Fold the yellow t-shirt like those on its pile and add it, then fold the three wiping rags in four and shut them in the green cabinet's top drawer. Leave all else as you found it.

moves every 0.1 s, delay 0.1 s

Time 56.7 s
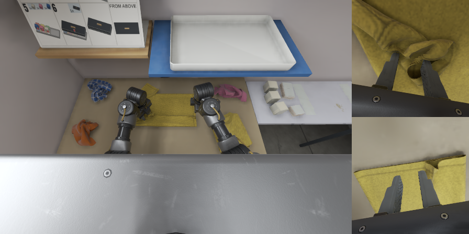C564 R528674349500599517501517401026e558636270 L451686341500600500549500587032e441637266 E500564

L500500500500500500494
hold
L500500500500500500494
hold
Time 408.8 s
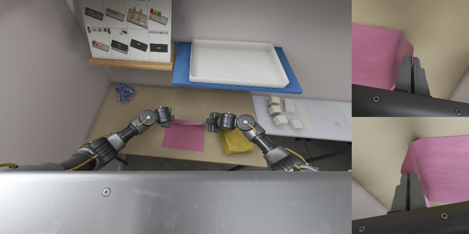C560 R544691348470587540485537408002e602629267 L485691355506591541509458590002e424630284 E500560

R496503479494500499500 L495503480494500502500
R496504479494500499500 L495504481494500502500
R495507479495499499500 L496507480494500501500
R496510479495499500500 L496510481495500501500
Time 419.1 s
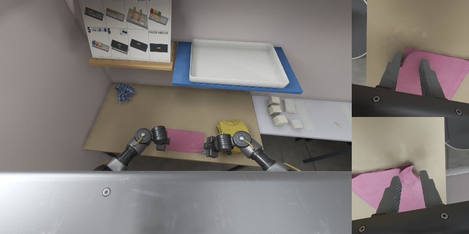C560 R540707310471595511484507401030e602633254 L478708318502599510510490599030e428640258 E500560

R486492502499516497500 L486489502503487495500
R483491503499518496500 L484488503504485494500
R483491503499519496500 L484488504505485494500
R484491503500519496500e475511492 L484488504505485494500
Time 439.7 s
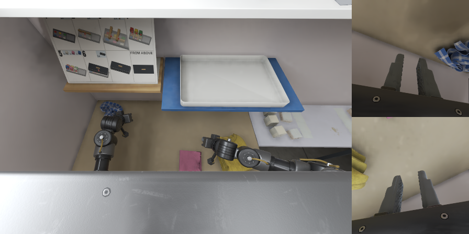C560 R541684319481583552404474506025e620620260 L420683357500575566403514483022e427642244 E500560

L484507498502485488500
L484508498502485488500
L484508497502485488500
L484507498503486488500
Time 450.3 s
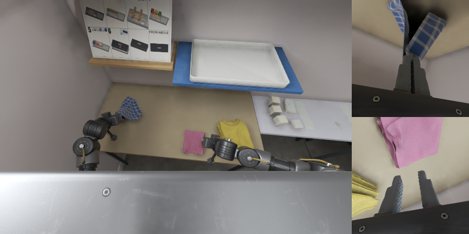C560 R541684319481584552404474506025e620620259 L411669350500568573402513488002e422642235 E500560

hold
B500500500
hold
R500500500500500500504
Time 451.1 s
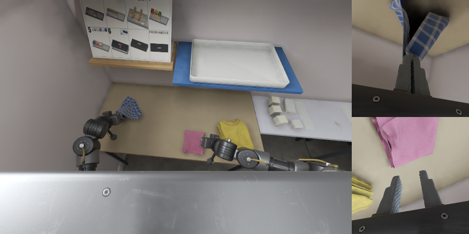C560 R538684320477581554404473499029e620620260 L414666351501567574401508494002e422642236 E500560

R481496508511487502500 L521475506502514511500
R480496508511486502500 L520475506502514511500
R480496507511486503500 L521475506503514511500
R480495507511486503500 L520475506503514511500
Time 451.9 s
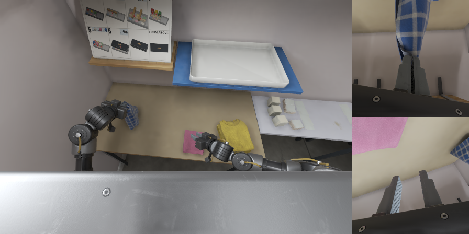C560 R523680325452562562413473459029e617622261 L429646356509564576407478529002e414640246 E500560

R469500511513486502500 L529469505507516509500
R468500511514487502500 L530468504508516509500
R468500511513487502500 L531468504508516509500
R467499510514487502500 L531468504507516509500
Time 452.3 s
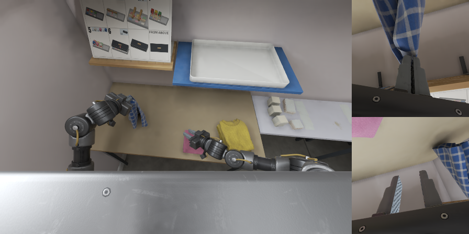C560 R511681329439550562422480440029e611624266 L440635357516559579417464544002e411638255 E500560

R468499511514487502500 L531467505507516510500e479482544
R468500510514487502500 L531468505507516510500e469474547
R475500509510490501500 L524476503506513507500e471475536
L512487501
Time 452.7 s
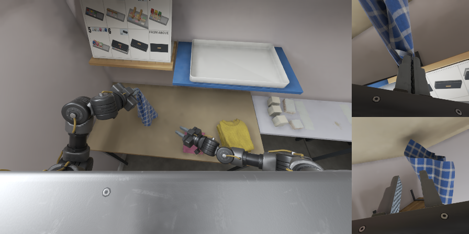C560 R499680333428537559434490425029e603627270 L451623359525554580433450555002e404632269 E500560

R496500500
hold
hold
hold
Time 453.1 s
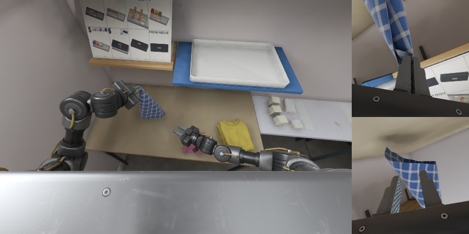C560 R497680334427536558436492423029e601627273 L453621359528553580436448556002e399628274 E500560

hold
R500501501 L499501501
hold
hold
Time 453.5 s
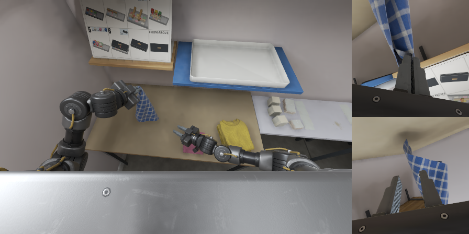C560 R498680334427536558436492424029e601627272 L453621359528553580436448557002e399628274 E500560

hold
hold
hold
hold
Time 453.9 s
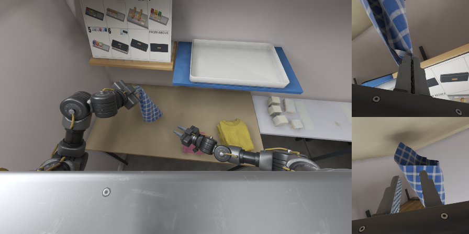C560 R498680334427536558436492424029e601627272 L453621359528553580436448557002e399629274 E500560

hold
hold
hold
hold
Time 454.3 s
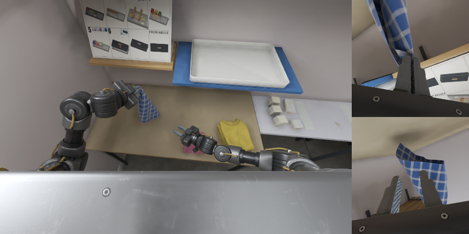C560 R498680334427536558436492424029e601627273 L453621359528553580436448557002e399629274 E500560

hold
hold
hold
hold
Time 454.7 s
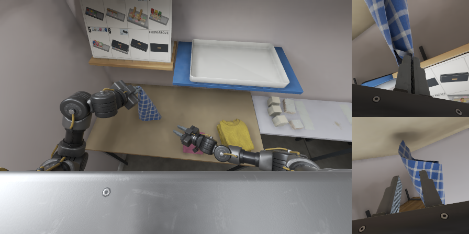C560 R498680334427536558436492424029e601627273 L453621359528553580436448557002e399629274 E500560

hold
hold
hold
hold
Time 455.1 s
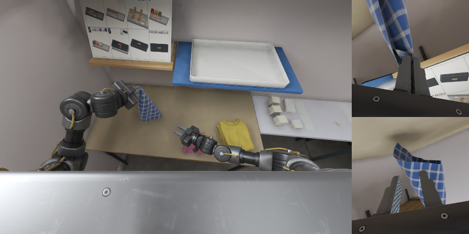C560 R498680334427536558436492424029e601627273 L453621359528553580436448557002e399629274 E500560

hold
hold
hold
hold
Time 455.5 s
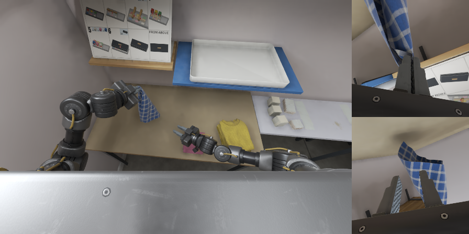C560 R498680334427536558436492424029e601627273 L453621359528553580436448557002e399629274 E500560

hold
hold
hold
hold
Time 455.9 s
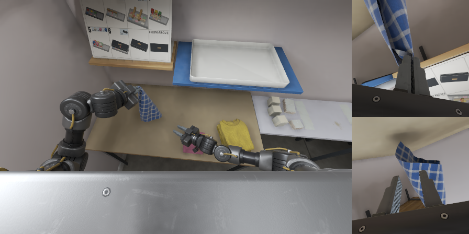C560 R498680334427536558436492424029e601627273 L453621359528553580436448557002e399629274 E500560

hold
hold
hold
hold
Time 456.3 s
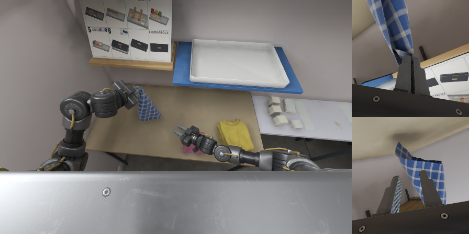C560 R498680334427536558436492424029e601627273 L453621359528553580436448557002e399629274 E500560

hold
hold
hold
hold
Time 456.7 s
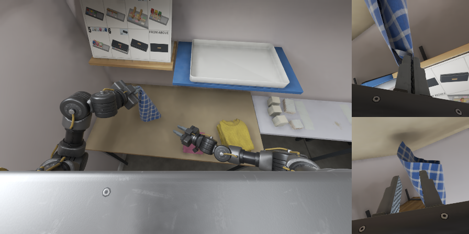C560 R498680334427536558436492424029e601627273 L453621359528553580436448557002e399629274 E500560

hold
hold
hold
hold
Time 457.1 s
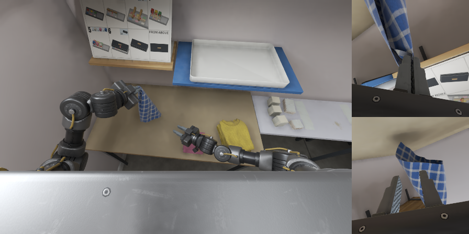C560 R498680334427536558436492424029e601627273 L453621359528553580436448557002e399629274 E500560

hold
hold
hold
hold
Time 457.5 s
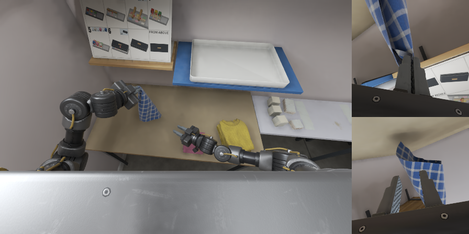C560 R498680334427536558436492424029e601627273 L453621359528553580436448557002e399629274 E500560

hold
hold
hold
L502500500498497494500
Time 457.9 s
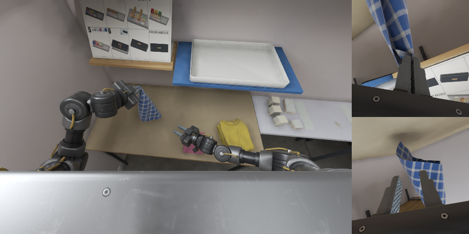C560 R498680334427536558436492424029e601627273 L453621359528553580436448557002e399629274 E500560

L503500500497493487500
L504501500495491482500
L503501499495490481500
L503500499496491482500
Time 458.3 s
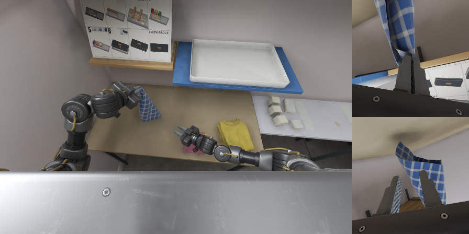C560 R498680334427536558436492424029e601627273 L454621359530552580424462553002e401630272 E500560

L503501499496491482500
L503500499496491482500
L503500500495490482500
L503500500495490482500
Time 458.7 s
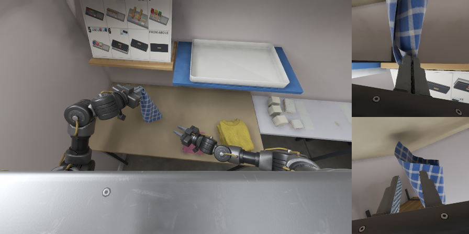C560 R498680334427536558436492424029e601627273 L455622359532549581411487543002e407634266 E500560

L503501500495490482500
L503501499496491482500
L503500499496491481500e521509486
L503500499496491481500
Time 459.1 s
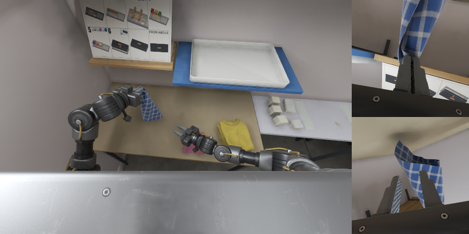C560 R498680334427536558436492424029e601627273 L457622359533546582406512532002e413637261 E500560

L503500500496491482500
L503501500495491483500
L504501500494491483500
L504500499493492483500
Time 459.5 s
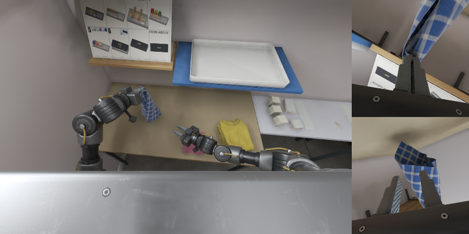C560 R498680334427536558436492424029e601627273 L458622359534544583408532521002e418639258 E500560

L503501499493492483500
L503500500493492483500
L503501500493492483500
L504500500493492483500
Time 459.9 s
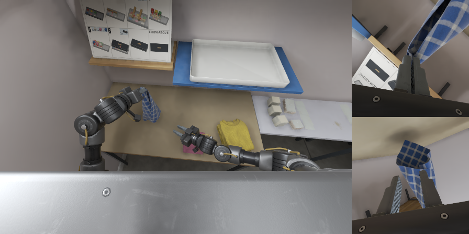C560 R498680334427536558436492424029e601627273 L459622359535543583417556506002e421640258 E500560

L504501499493492483500
L504501499493492483500
L503501499493493483500
L503500500493493483500
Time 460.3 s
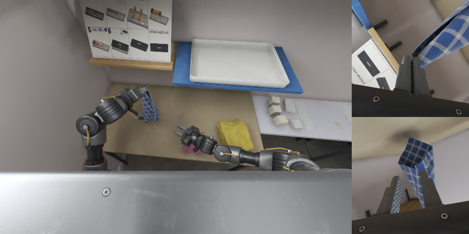C560 R498680334427536558436492424029e601627273 L460623359536543583432572492002e423640257 E500560

L503500500493492483500
L503500500493492483500
L504501499493492483500
L504500499492492483500e510500499
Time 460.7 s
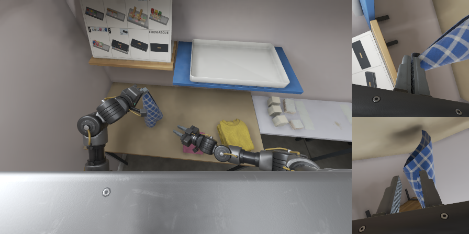C560 R498680334427536558436492424029e601627273 L462623359537543582448583480002e425640257 E500560

L504500499492491482500e512500499
L503500500492491482500e511500500
L504502500492491482500
L504501500492491482500
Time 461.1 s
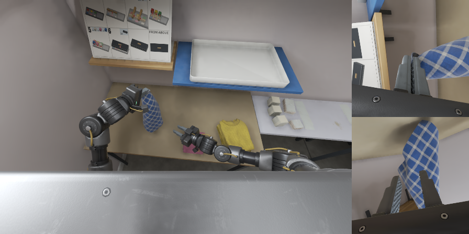C560 R498680334427536558436492424029e601627273 L463623358538542582474590465002e430641256 E500560

L504501499492491482500
L504500499492492483500
L504500499492492482500
L504500500491491482500
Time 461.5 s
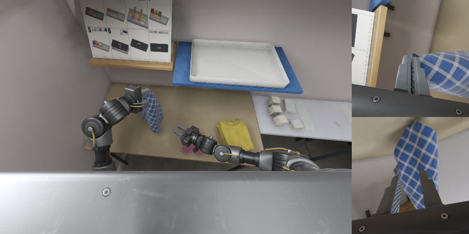C560 R498680334427536558436492424029e601627273 L464624358538542582497590456002e433641256 E500560

L504501500491491482500
L504501500492491483500
L504501499493492484500
L502501499495494488500
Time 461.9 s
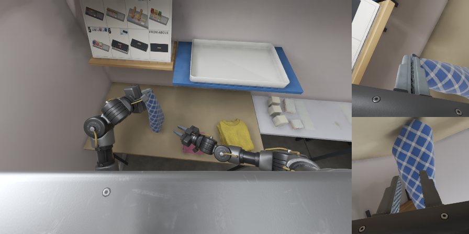C560 R498680334427536558436492424029e601627272 L466624358539542582522582447002e436641255 E500560

hold
L500500500
hold
hold
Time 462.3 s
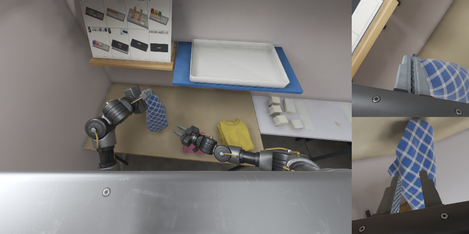C560 R498680334427536558436492424029e601627273 L466624358539542582531578446002e438641255 E500560

hold
hold
L500499499
hold
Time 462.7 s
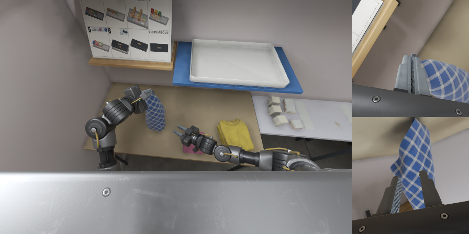C560 R498680334427536558436492424029e601627273 L466624358539542582531578446002e438641255 E500560

hold
hold
hold
hold
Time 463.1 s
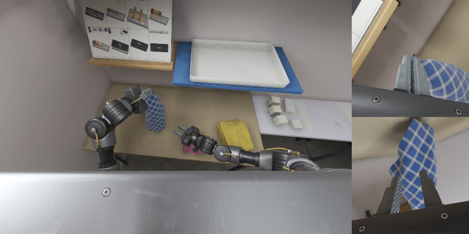C560 R498680334427536558436492424029e601627273 L466624358539542582531578446002e438641255 E500560

hold
hold
hold
hold
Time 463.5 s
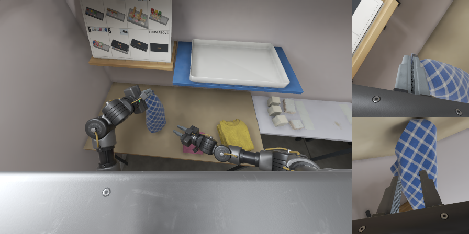C560 R498680334427536558436492424029e601627273 L466624358539542582531578446002e438641255 E500560

hold
hold
hold
hold
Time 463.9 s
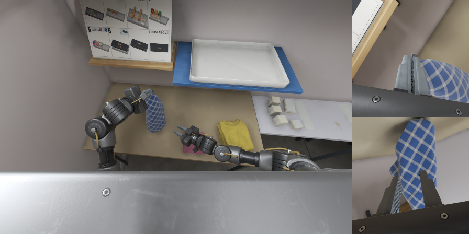C560 R498680334427536558436492424029e601627273 L466624358539542582531578446002e438641255 E500560

hold
hold
hold
hold
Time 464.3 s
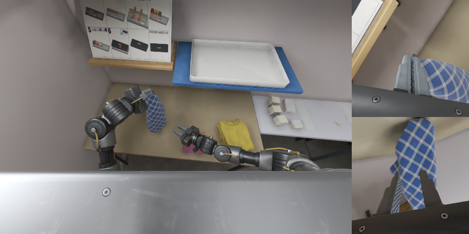C560 R498680334427536558436492424029e601627273 L466624358539542582531578446002e438641255 E500560

hold
hold
hold
hold
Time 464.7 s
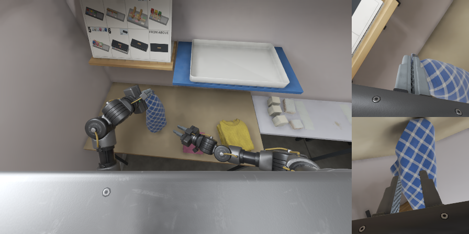C560 R498680334427536558436492424029e601627273 L466624358539542582531578446002e438641255 E500560

hold
hold
hold
hold
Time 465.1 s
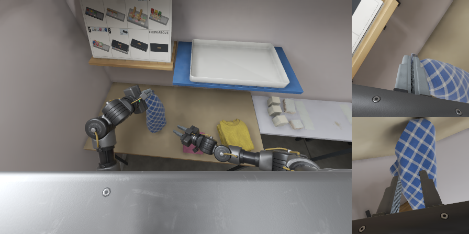C560 R498680334427536558436492424029e601627273 L466624358539542582531578446002e438641255 E500560

hold
hold
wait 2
R502499507502497500500 L500499499501502504500
R503498515503494501500 L500499498503504508500
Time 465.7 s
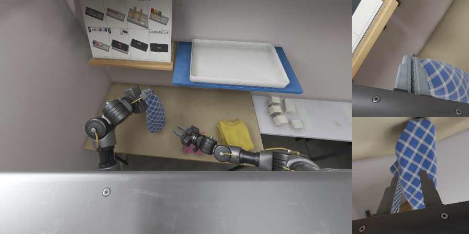C560 R498680334427536558436492424029e601627273 L466624358539542582531578446002e438641255 E500560

R505497521503492501500 L499499498505505510500
R505498520503492500500 L499500498505505510500
R506498519503492500500 L499499498505505510500
R505498519503492500500 L499498497505505511500
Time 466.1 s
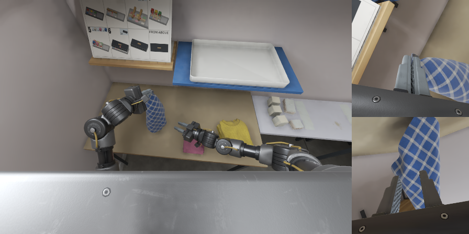C560 R499680340422533553443495418029e602624278 L466624357539542582519583448002e436641254 E500560

R505497519503492500500 L499498497505505511500
R504497520503492500500 L500499498505505511500
R505498520503492500500e496488521 L500500498505505511500
R505498519503492500500 L500500498505505510500
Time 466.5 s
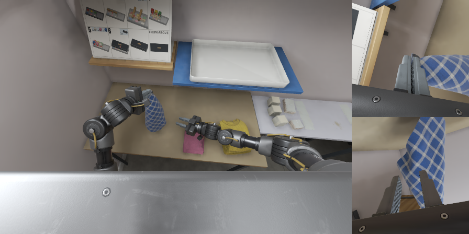C560 R501679349416531545453499412029e600620287 L466623356538542582501589454002e435641254 E500560

R506498519503492500500 L499499498505505510500
R505498518503493500500 L499498498504505510500
R503498513502495500500 L499499498503503507500
hold
